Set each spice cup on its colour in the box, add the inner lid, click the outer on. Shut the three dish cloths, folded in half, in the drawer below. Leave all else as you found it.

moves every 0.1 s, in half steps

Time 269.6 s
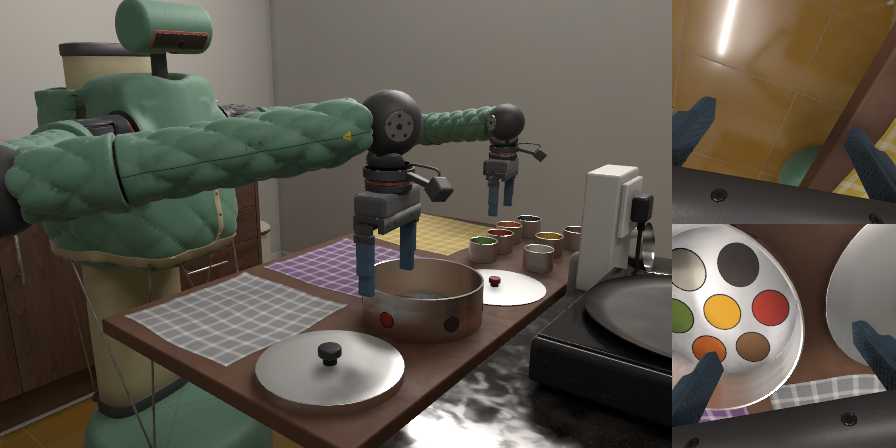C515 R516573436500600500446500416110e391533417 L599587594500600500446500416110e548547709

R497498499 L497496499500500500460
R497492499 L497492499500500500460
R496488498500498500500 L499486498500500500460
R493476497500494500500 L498474497500500500460
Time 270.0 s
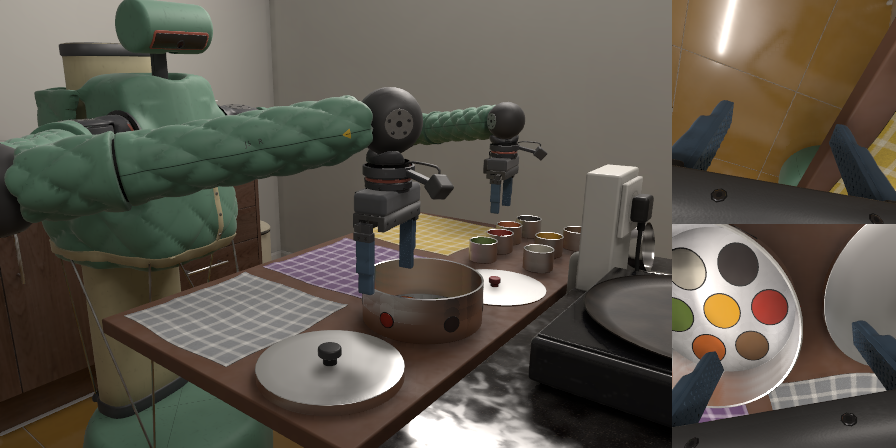C515 R516572435500600500447500415110e391533417 L600586593500600500446500416071e548547708

R491464494500492500500 L497462495500500500460
R480454485500486500500 L497444492500500500460
R464456469500480500500 L499430484499502498466
R451468456502478499500 L497434468502506499500
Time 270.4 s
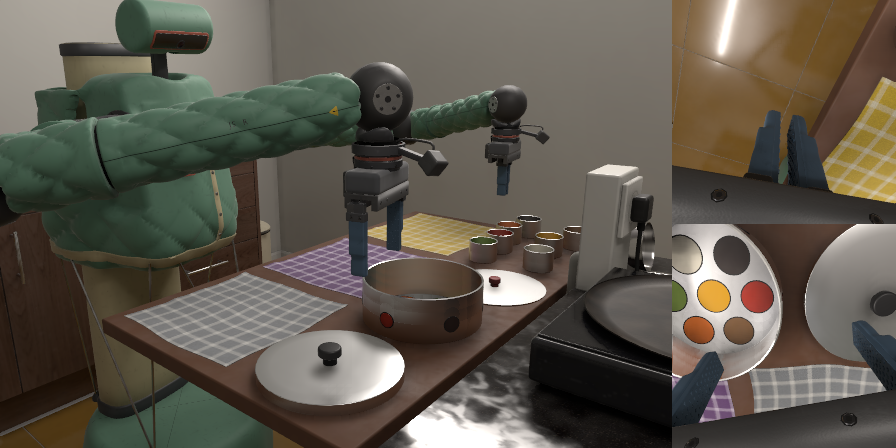C515 R511563431500600500457500410110e388531417 L600575591500600500445500416008e549544706

R443482449502478499500e456500492 L497448446502510499500
R442494448500478500500e451502492 L500470430500514500500
R443498449500478500500e455502495 L502486426500514500500e524496423
R441496449500478500500 L501494424500516500500e525496423
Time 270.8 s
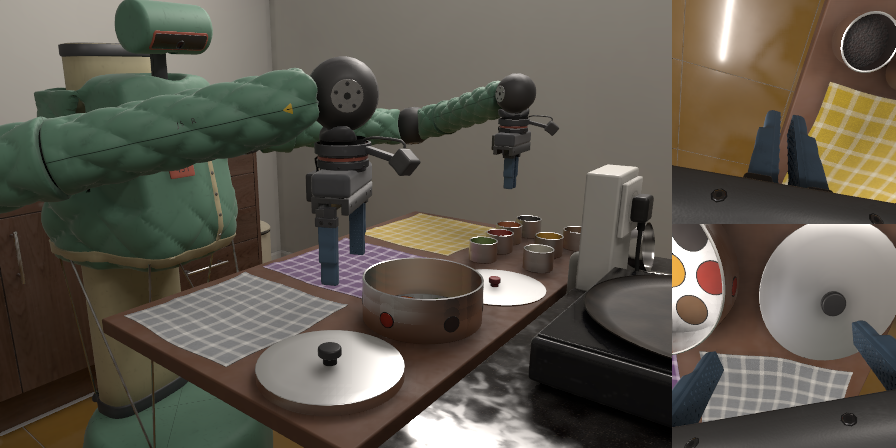C515 R501563422500600500470500405110e376530415 L600570579500600500439500421008e554542694

R441496449500478500500 L501494424499516498500
R441498449500478500500 L501500424500516500500
R442498450500478500500 L501502424500516500500
R449496455500480500500 L501504434500514500500
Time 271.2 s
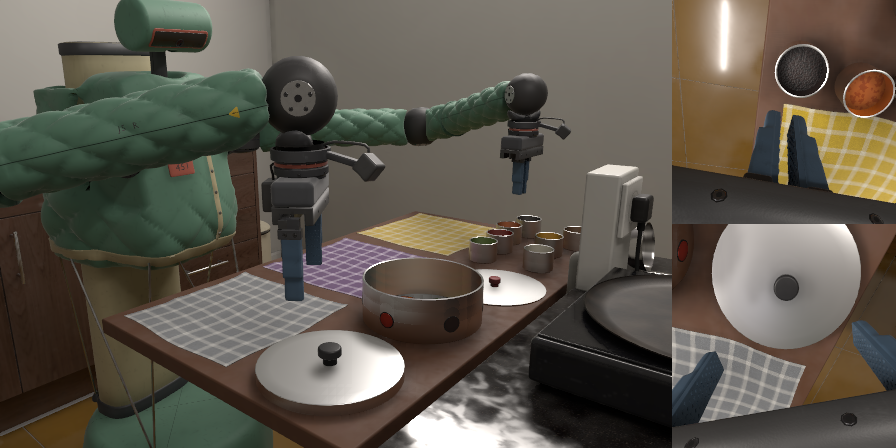C515 R487562409500600501488501401110e364531414 L600570560500600500429500430008e558541679

R459496465498484501500 L500510451499510498500
R470496477498490501500 L500514471499506498500
R481496486500494500500 L500514490
R488496493500496500500 L500508500
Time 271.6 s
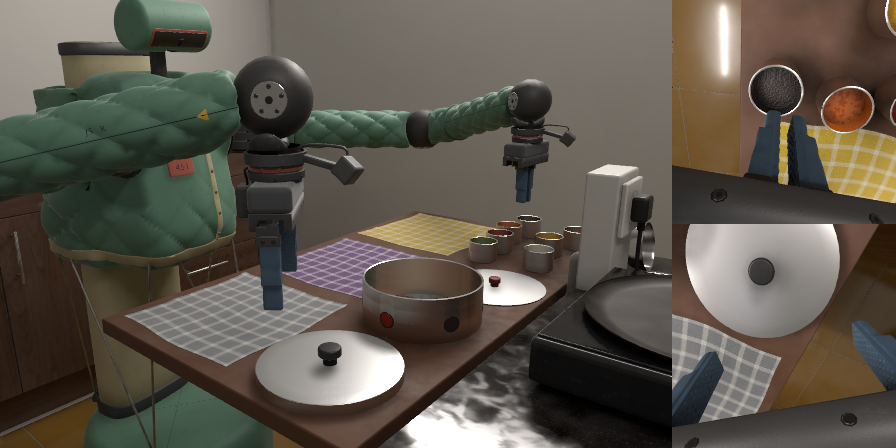C515 R482562404500600501495501400110e358532414 L601573555500600500426500432008e559543672

hold
hold
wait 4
R499492506 L499496506
hold
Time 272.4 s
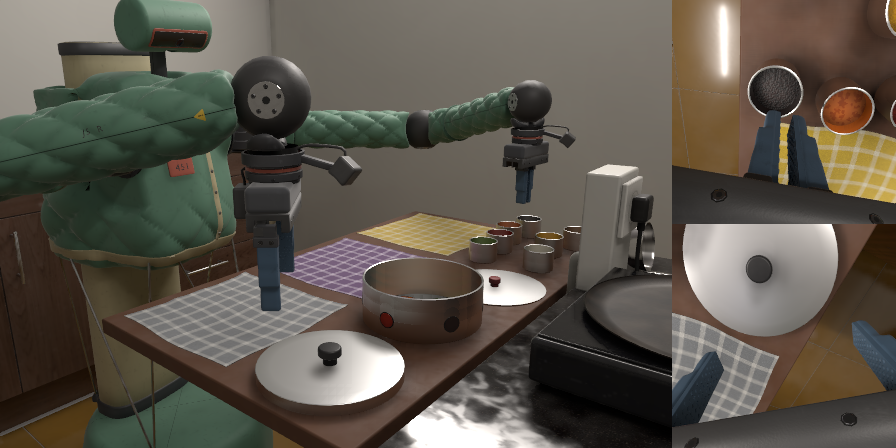C515 R481562404500600500496500400110e357532414 L601573555500600500426500432008e559543672

hold
L499496503
R499496503
hold
L499498503
L501500502
L504504502
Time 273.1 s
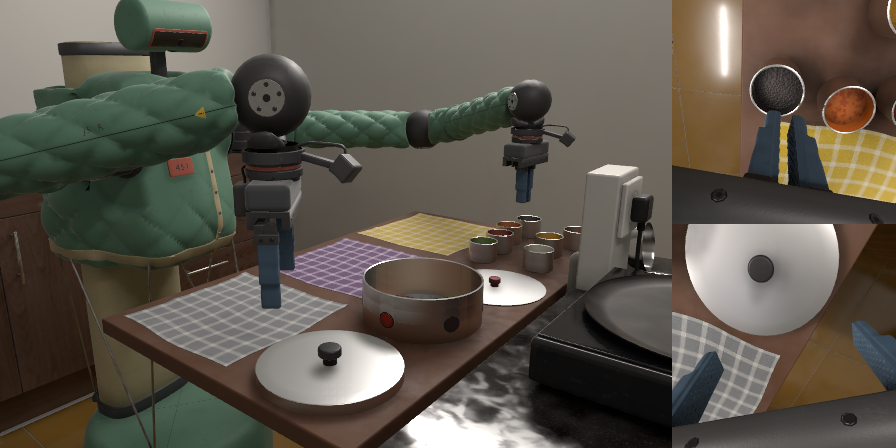C515 R481562404500600500496500400110e357532414 L601573555500600500426500432008e559543673

L506506501
L506506501
L506508501
L504508502
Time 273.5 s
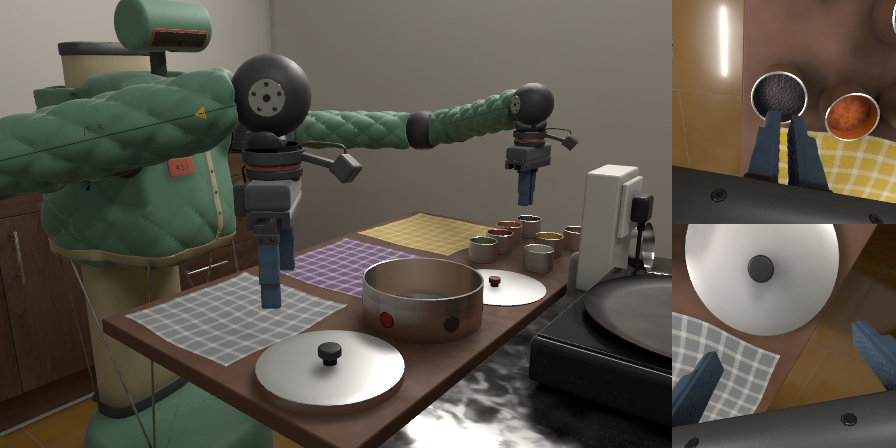C515 R481562404500600500496500400110e357532414 L602575555500600500426500432008e559544672

L504508502
L507506503
L507508503
L504508502
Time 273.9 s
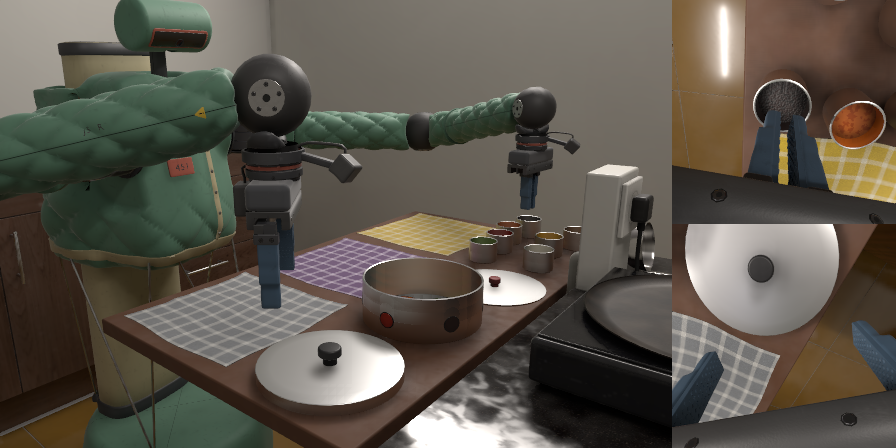C515 R481562404500600500496500400110e357532414 L603577555500600500426500432008e559544672

L501510502e503504486
L501508502e503504486
L504508502e503506483
L503508501
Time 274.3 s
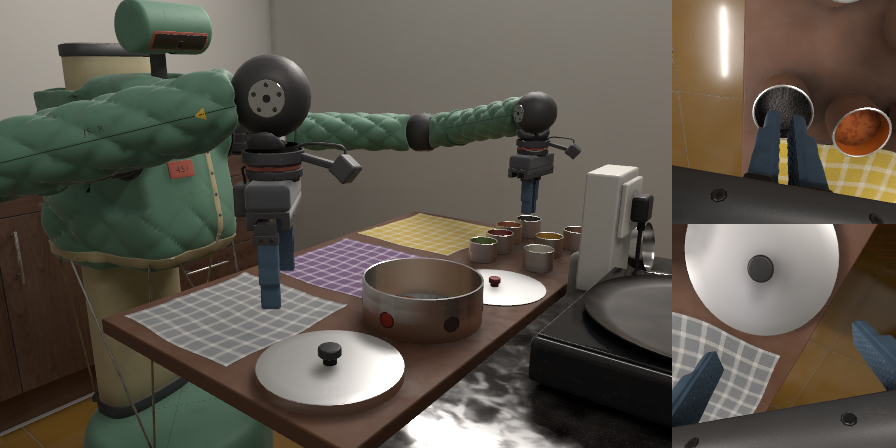C515 R481562404500600500496500400110e357532414 L604579555500600500426500432008e559545672

L499510503
L498510504
L499510503
L499510503
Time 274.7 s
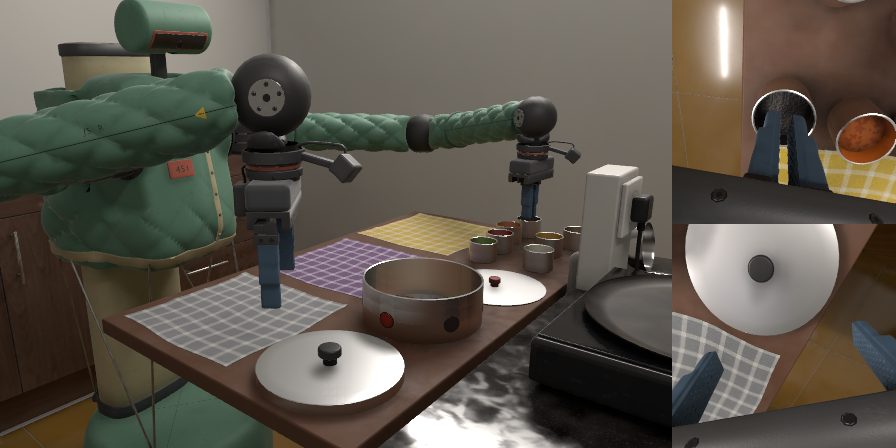C515 R481562404500600500496500400110e357532414 L604582555500600500426500432008e559546672

L498510501
L499510503
L499508503
L499506503
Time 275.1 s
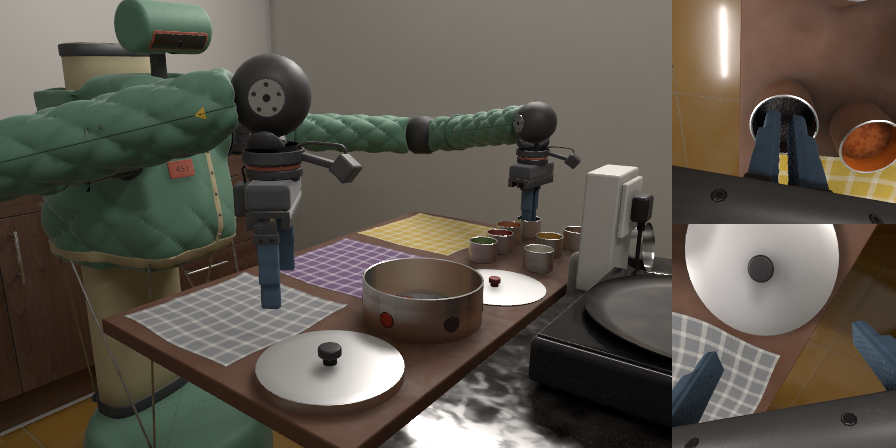C515 R481562404500600500496500400110e357532414 L604585555500600500426500432008e559547672

L498504501
hold
hold
hold
L499496503498500501524
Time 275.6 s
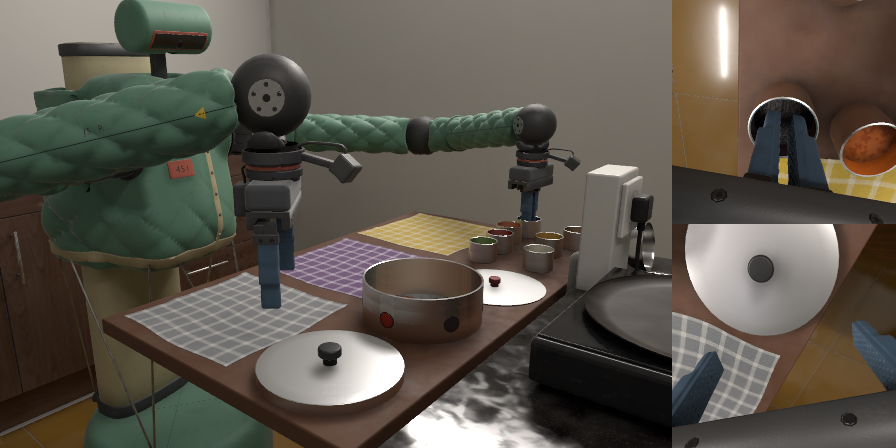C515 R481562404500600500496500400110e357532414 L604585555500600500426500432008e559547672

hold
hold
hold
hold
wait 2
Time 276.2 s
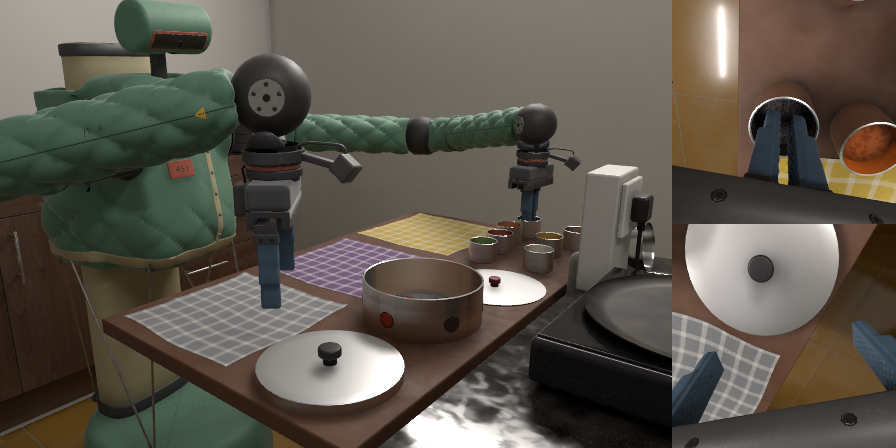C515 R481562404500600500496500400110e357532414 L604585555500600500426500432011e559548673

hold
hold
hold
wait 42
L499488503
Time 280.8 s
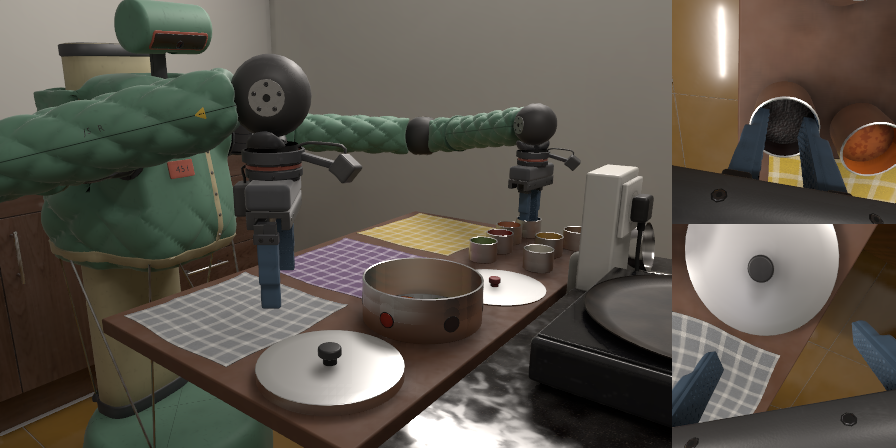C515 R481562404500600500496500400110e357532414 L604585555500600500426500432026e559548673

L499478503
L498472501502502499500
L498474501
hold
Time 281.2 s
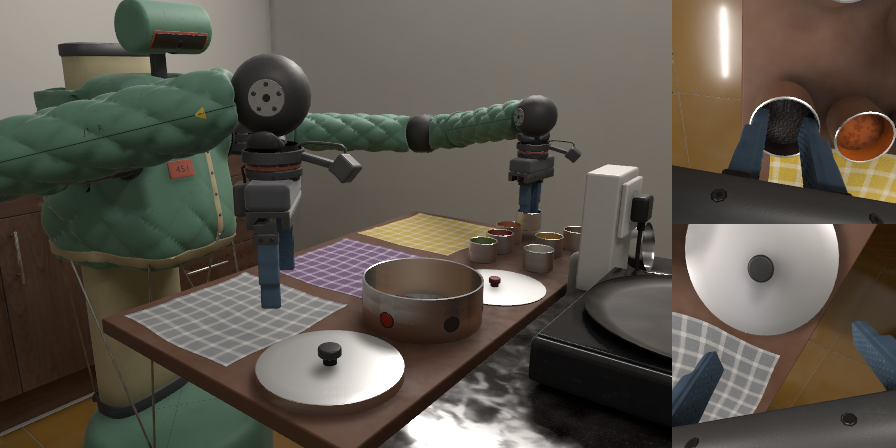C515 R481562404500600500496500400110e357532414 L604581555500600500426501433026e559546672

L499492503
hold
hold
L499490503
L499480503
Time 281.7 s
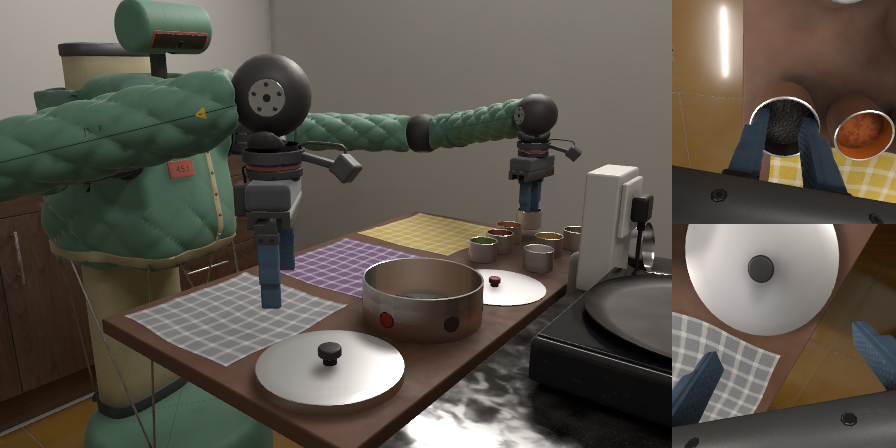C515 R482562404500600500496500400110e357532414 L604580555500600501426501433026e559545672

L499462503
L498446501e504478481
L493428490498500501500e506470469
Re514498500 L483422475e506470459
